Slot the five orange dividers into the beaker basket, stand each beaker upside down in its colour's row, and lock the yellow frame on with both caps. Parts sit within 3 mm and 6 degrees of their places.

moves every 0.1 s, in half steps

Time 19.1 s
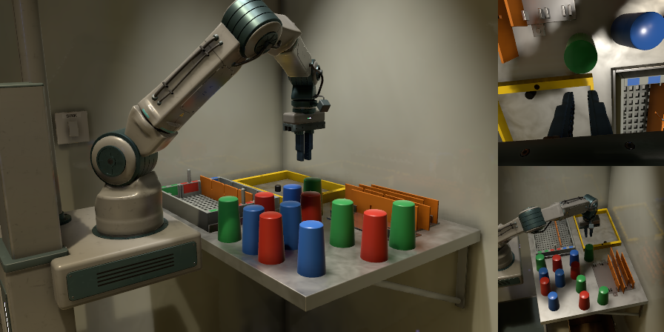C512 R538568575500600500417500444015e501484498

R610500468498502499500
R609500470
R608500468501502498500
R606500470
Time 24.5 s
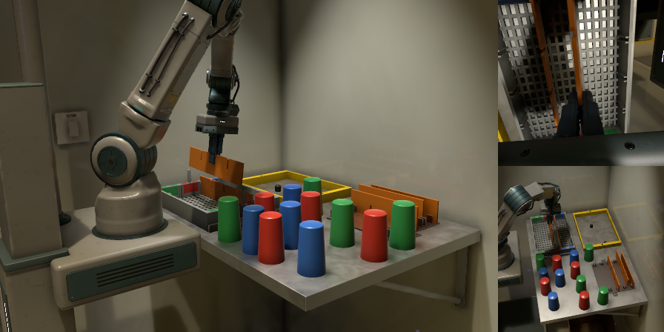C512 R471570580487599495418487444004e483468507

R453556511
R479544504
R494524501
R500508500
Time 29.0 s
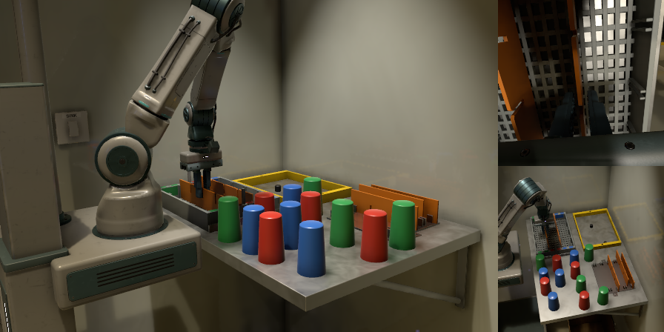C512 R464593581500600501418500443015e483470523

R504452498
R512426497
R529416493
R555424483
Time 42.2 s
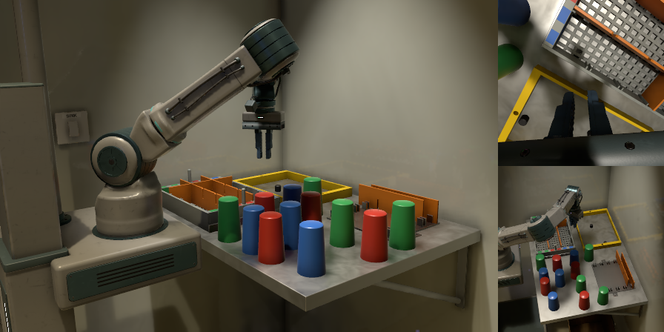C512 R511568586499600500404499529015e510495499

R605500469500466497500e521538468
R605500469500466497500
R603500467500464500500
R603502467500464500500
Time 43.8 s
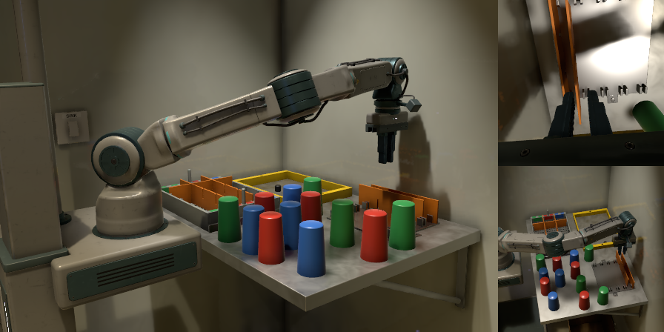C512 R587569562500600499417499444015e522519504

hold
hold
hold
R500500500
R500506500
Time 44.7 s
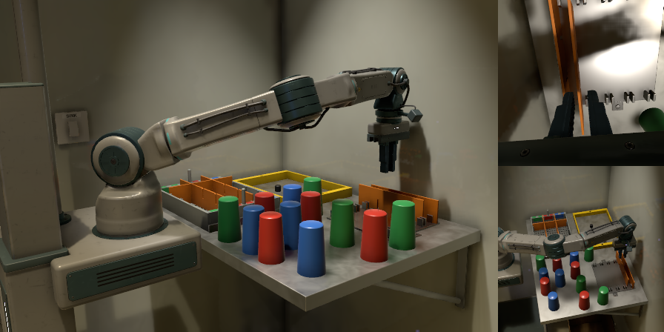C512 R589577562500600499417500444015e523523503

R508586499e506526499
R503572500e504518498
R500550500e503512500
R500532500e503506503
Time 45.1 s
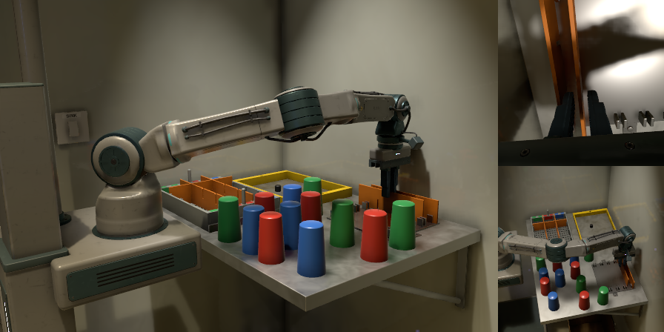C512 R590593562500600499417500444015e524528503

R500514500
hold
hold
R500500500500500500485
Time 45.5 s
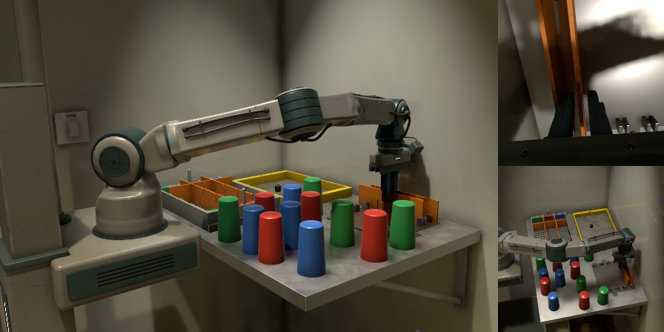C512 R590595562500600499417500443015e524528503

hold
hold
hold
R500498500
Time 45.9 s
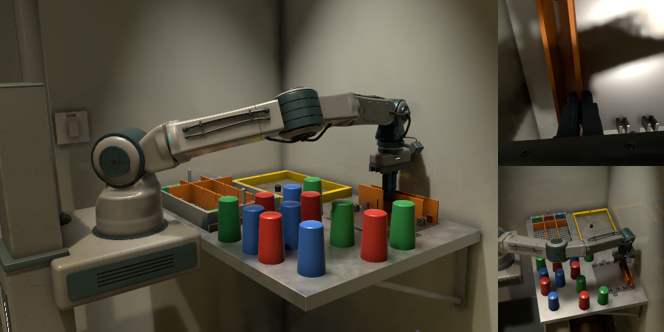C512 R590595562500600499417500443003e524528503

R500486500
R500470500
R500444500
R498420499
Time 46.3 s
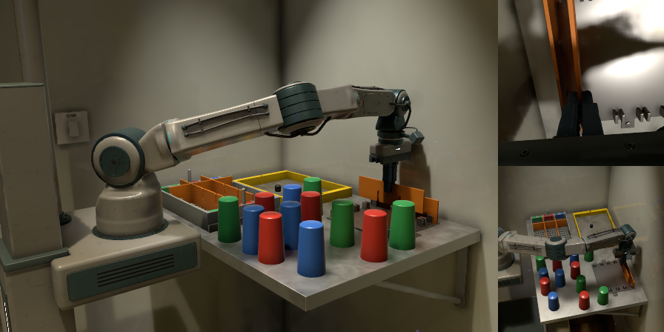C512 R590586562500600499418500443003e524525504

R488410503
R471416505
R443436511500510503500
R419458515500520503500
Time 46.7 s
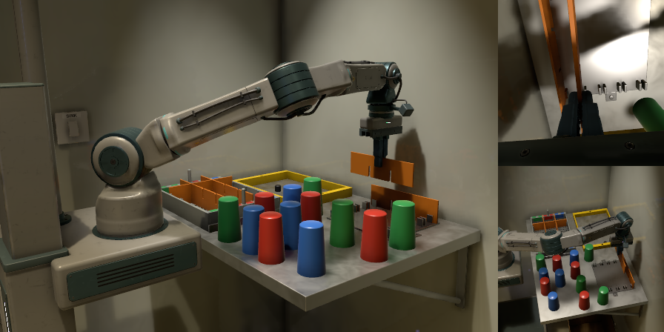C512 R581570564500600500415500448003e520515502

R405476519500530503500
R403488519500536503500
R400496520499538504500
R400500520499538504500
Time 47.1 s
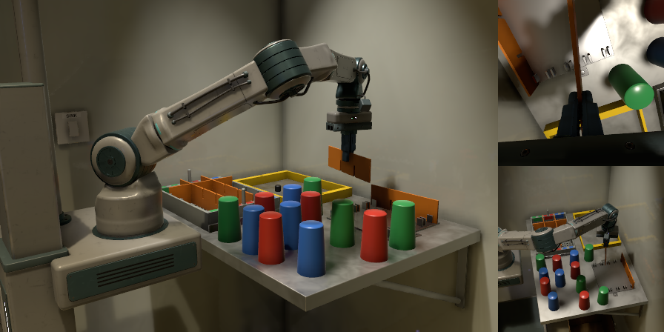C512 R561568568499600499404498471003e515505494

R400500520499538504500
R400500520500540503500
R401500521500540503500
R401500521499538504500
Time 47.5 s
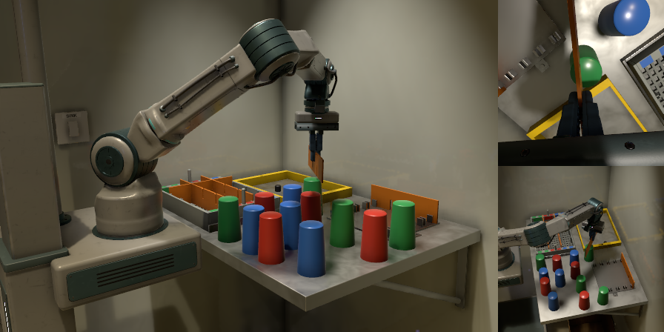C512 R540568572497600500400497499003e509496491

R401500521501538506500
R400500520500538503500
R400500520500538503500
R401500521500538503500
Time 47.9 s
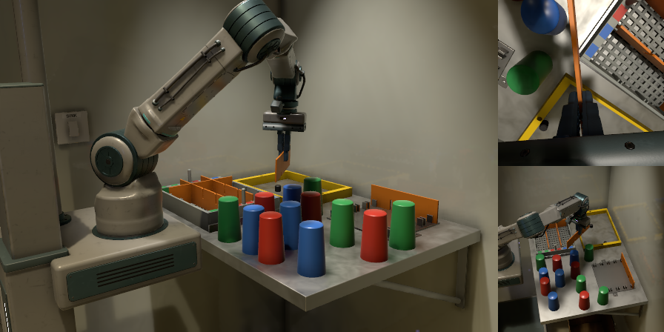C512 R518568576495600501404495527003e502486492

R401500521499538504500
R401498521499538504500
R401498521500538503500
R403500519500538503500
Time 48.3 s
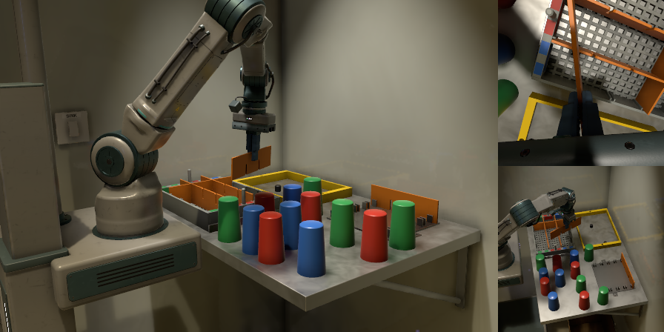C512 R497568581494600503416494553003e493476497

R403502519500538503500
R404506520500538503500
R410518520500536503500
R418530516501534506500
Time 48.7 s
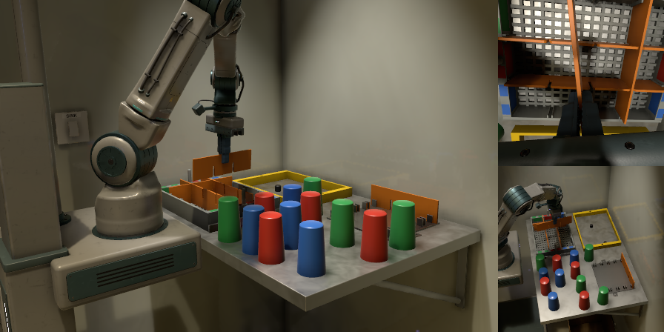C512 R477570585493600504433492574003e483468504

R444536512500528503500
R473536504500520503500
R493524502502510501500
R500508500500504500500
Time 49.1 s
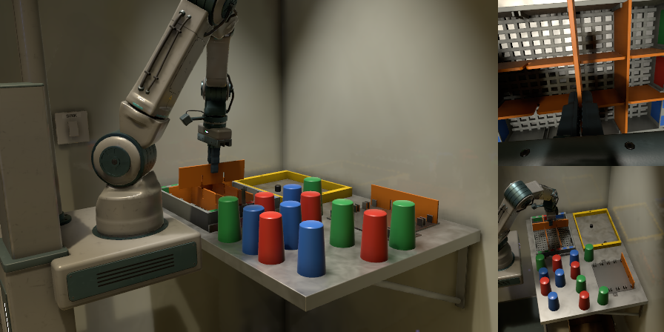C512 R471577586492600506443491582003e480467510

hold
hold
R502514501
R502528504
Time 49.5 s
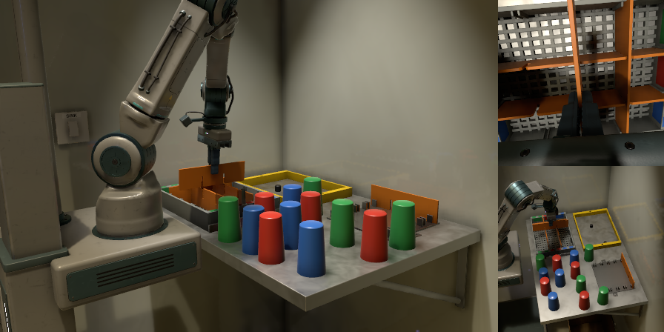C512 R471579586492600505443491582003e480467511

R500530503
R497522500
R502514494502502501500
R506508489500504500500
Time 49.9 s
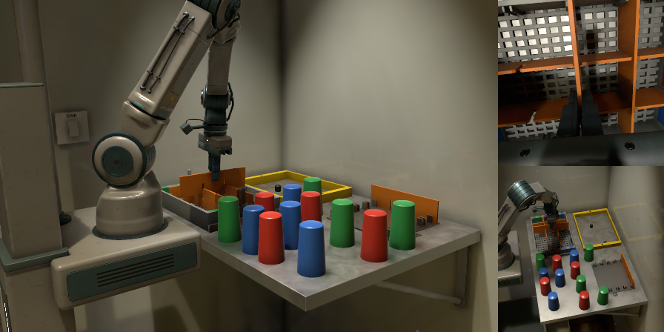C512 R472582586493600507444491582003e482468514

R507506498499506502500
R508506509
R508504509498502499500
R505504507503498497500
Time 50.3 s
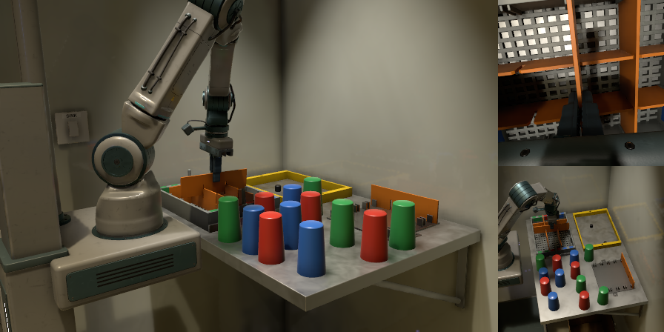C512 R472583586493600505445492583003e483469515

R506504502504492495500
R507506498504490495500
R500506500496494489500
R493506502488500486500
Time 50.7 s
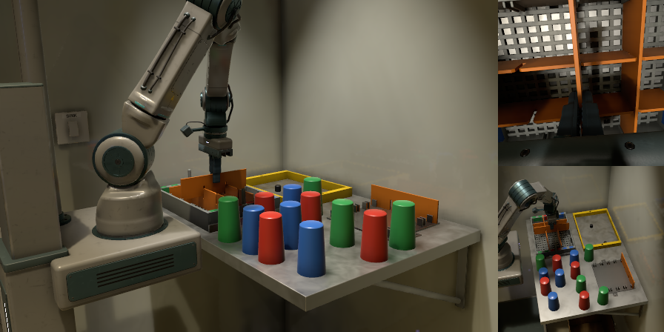C512 R472584586497600503442496582003e482468516

R493502502490502490500
hold
hold
hold
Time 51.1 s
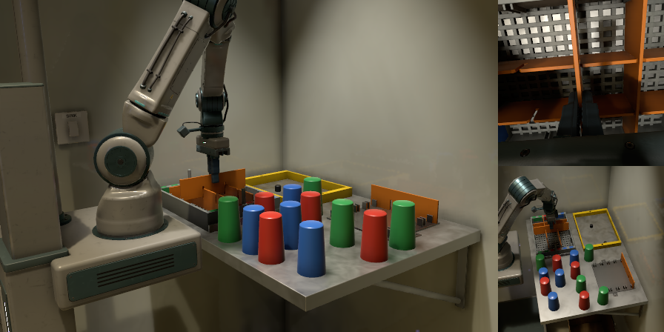C512 R472584586500600500443500582003e480467520

R499500502
R499502502
R500512500
R498524499
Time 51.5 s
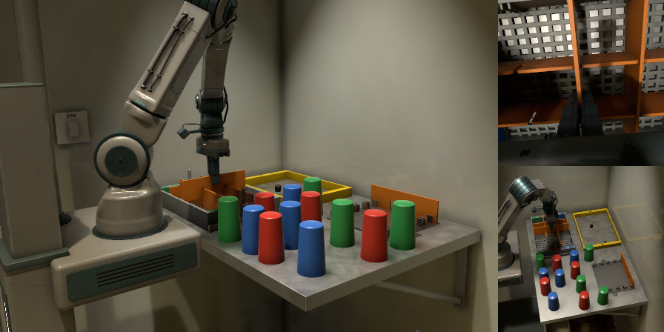C512 R472586586500600500443500582003e480468520

R498532499e526520516
R497536500500500500500e539528516
R498530499e534528512
R498522499e525520507
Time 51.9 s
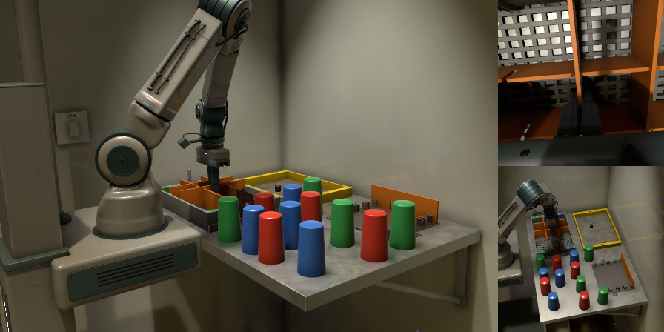C512 R471593586500600500443500582003e486472523

Re513512503
hold
hold
R498502499500500500512
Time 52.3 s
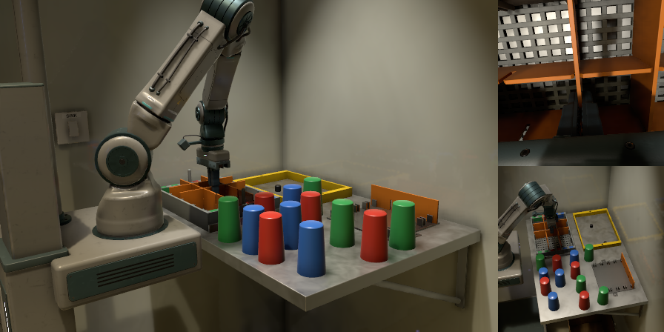C512 R471593586500600500443500582005e488474524

hold
hold
hold
R500488500
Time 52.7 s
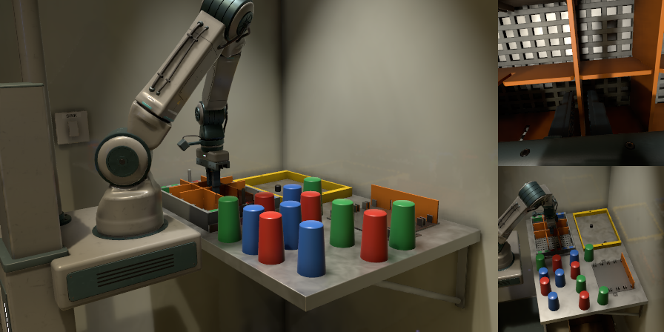C512 R471593586500600500443500582015e488474524

R502468501
R507444501500494500500
R518420497500482500500
R540414491500472500500
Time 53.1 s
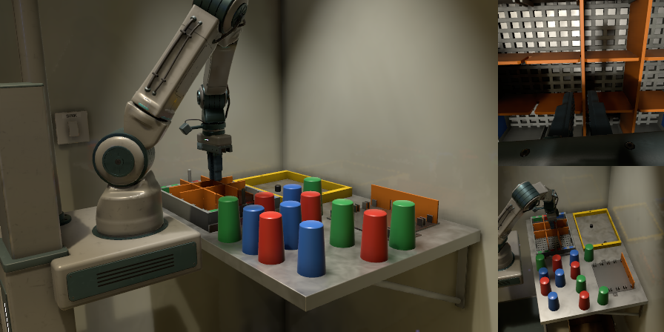C512 R474580586500600500436500577015e485470516

R569426484498466499500
R592446479498462499500
R603464477500460497500
R608478474501462498500
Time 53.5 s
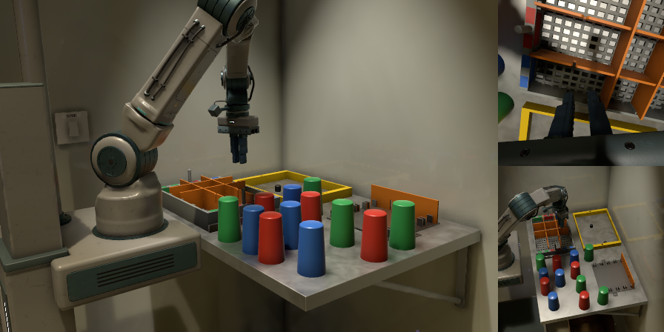C512 R493569582501600500418501557015e489473502

R610488475498462499500
R611494476498462499504
R611498476500462497500
R611500474500462497500
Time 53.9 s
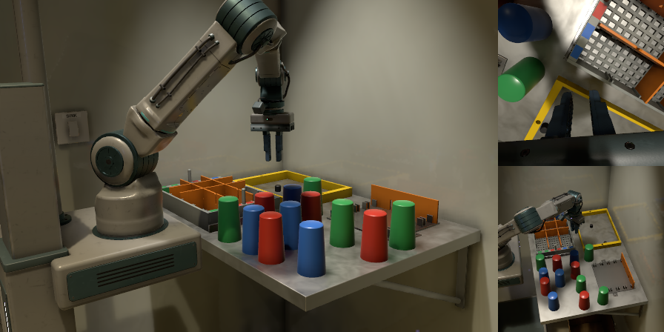C512 R517568576502600501405502532019e498482494

R610500475500462497500
R610502478500462497500
R610500475500462497500
R610500475500462497500
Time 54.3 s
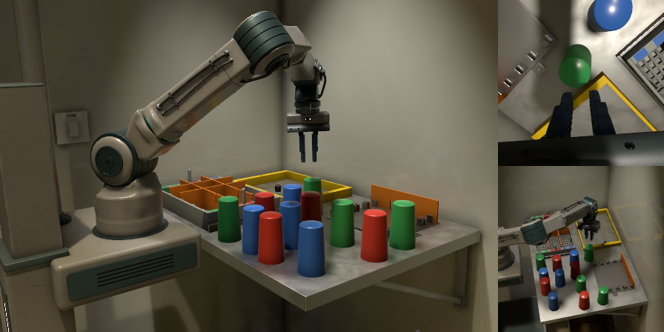C512 R541568571503600501400503504019e506492490

R610500475500462497500
R610500478500462497500
R608500477500462497500
R608500477500460497500
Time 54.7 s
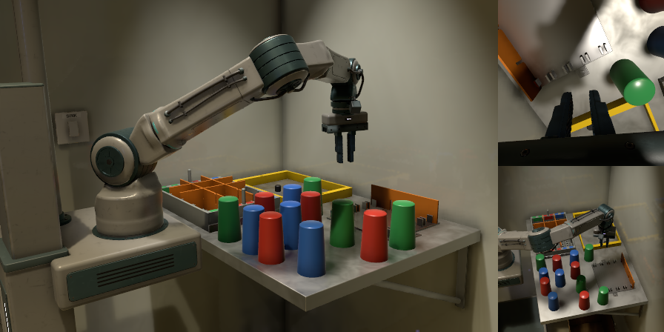C512 R564568566503600502403503476019e513503490

R610500478500460497500
R609500480500462497500
R607500478500464497500
R592498481500468497500
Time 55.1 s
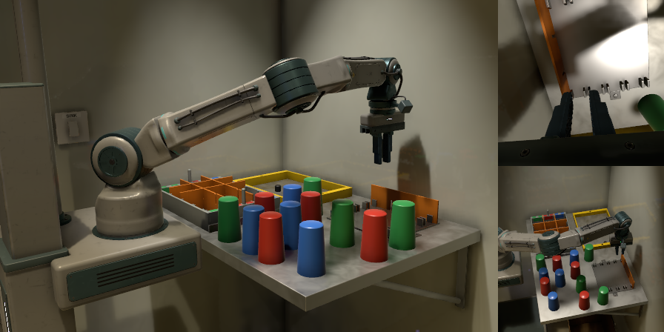C512 R587569561503600502413504451019e519513498

R566498489500476497500
R538498494500486497500
R517498498
hold
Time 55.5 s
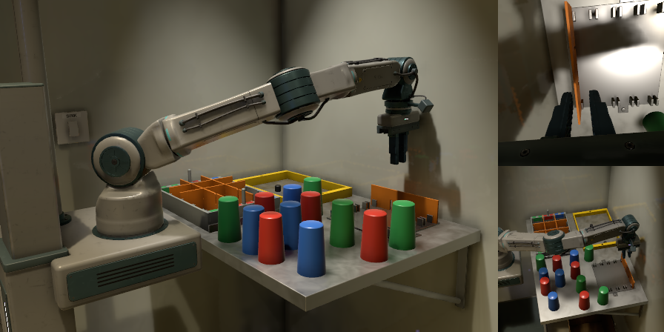C512 R595569560504600502418504443019e521518505

hold
hold
hold
R504516501
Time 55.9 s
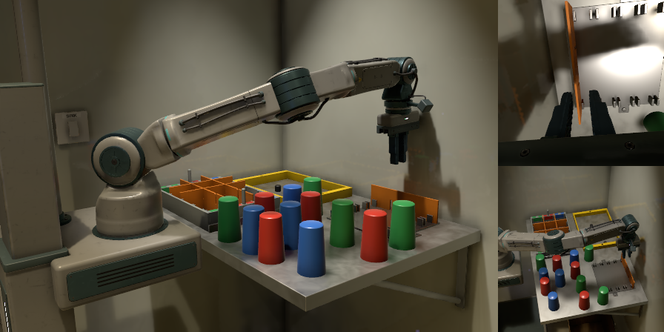C512 R595569560504600502418505443019e521518505

R507536501
R512564502
R516582503
R514586501
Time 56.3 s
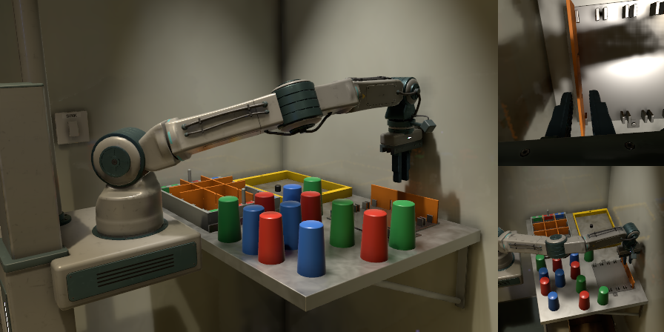C512 R597583560504600502418505443019e523524506

R509578502
R504556501
R502538501
R502518501
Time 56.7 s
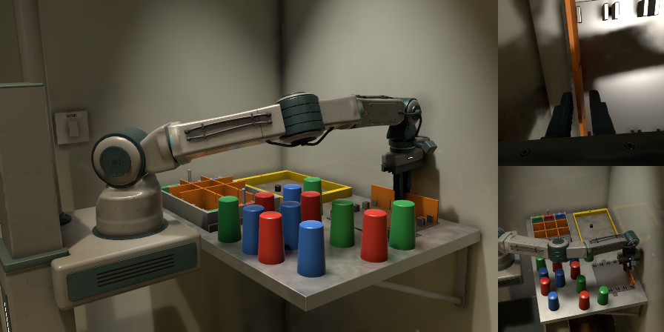C512 R598594560504600502418505443019e525531506

R500506500
hold
R497500500501500498481
hold
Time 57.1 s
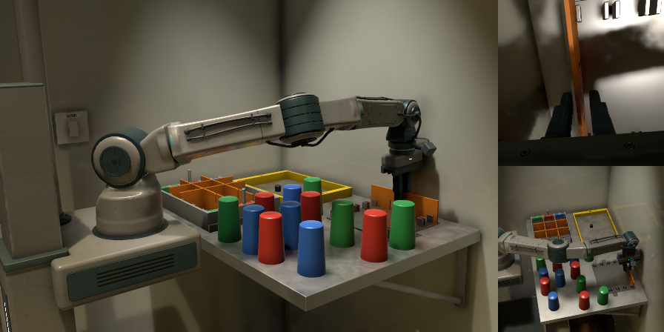C512 R598595560505600503418505443005e525531505

hold
hold
R500496500
R501482498
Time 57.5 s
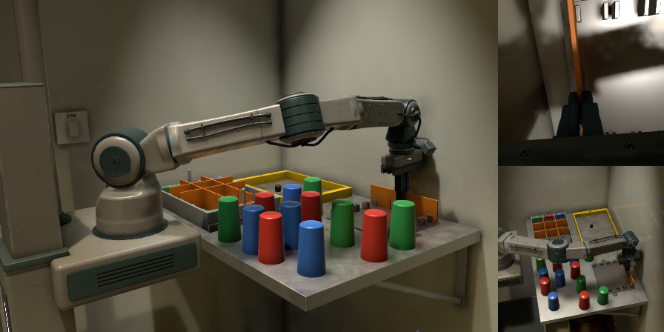C512 R598594560505600503418505443003e525531505

R498464499
R496438499
R494418498
R481410498
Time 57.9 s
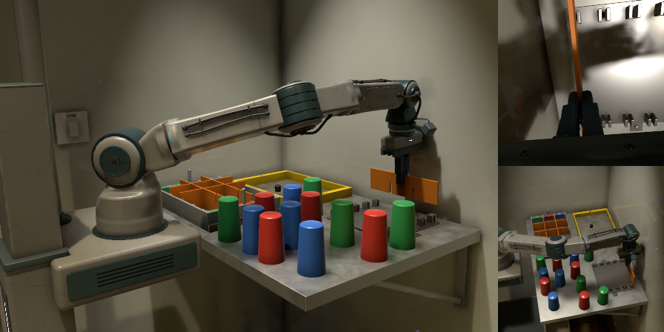C512 R597580560505600503418506443003e524525505

R463418501499502502500
R438440504499512502500
R417462508500522503500
R404480508499530504500
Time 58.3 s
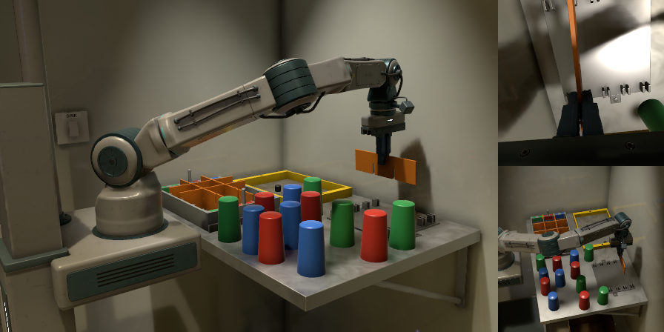C512 R583569561504600502412505453003e519513497

R404490508501536506500
R403498509501538506500
R403500509501540506500
R403500509501540506500
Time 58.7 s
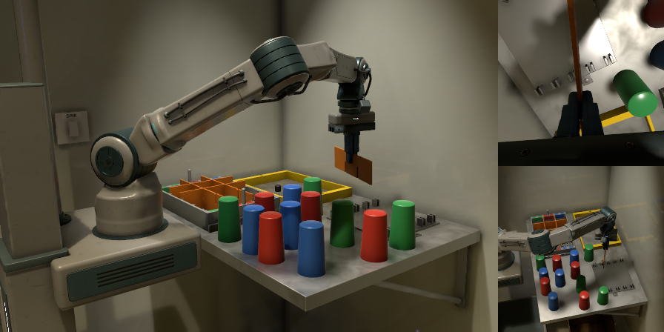C512 R562568563502600501402502479003e513504488

R403500512501538506500
R403500512501538506500
R404500510501538506500
R403500509501540506500e472464487
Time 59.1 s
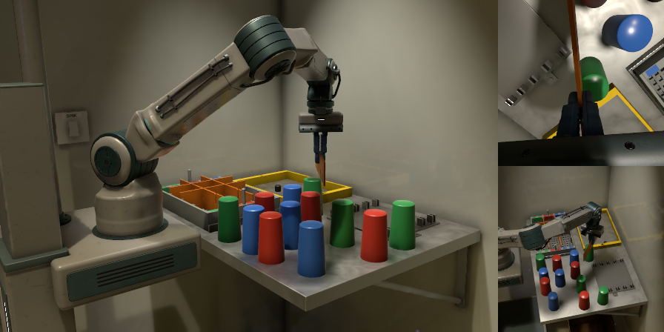C512 R542568565499600501400499507003e507495484

R403500509501538506500
R404500510499538504500
R404500510499538504500
R404500510501538506500
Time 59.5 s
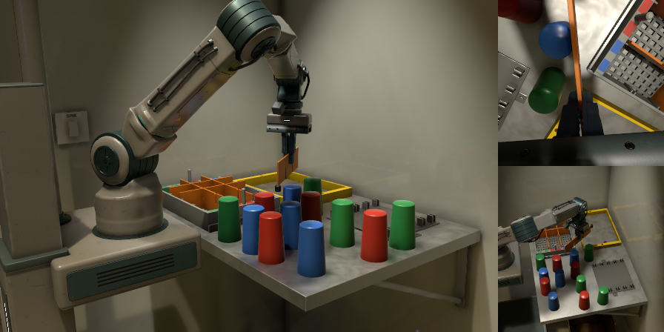C512 R521568567497600502406497535003e499486484

R404500510501538506500
R404500510501538506500
R404500510501538506500
R404502510499538504500
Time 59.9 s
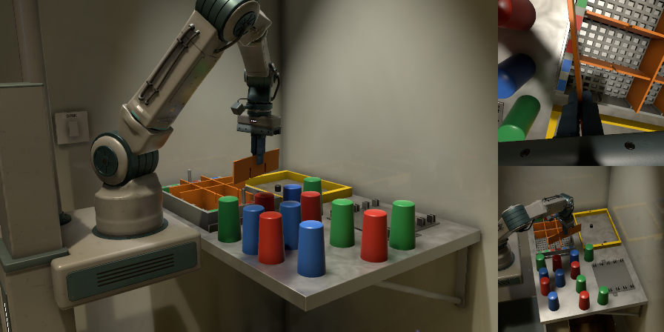C512 R501568569494600503420494560003e490476486

R407508510499538504500e457462519
R413522510500536503500e464470522
R427532508502534504500e470476527
R452536505502526504500e485484529
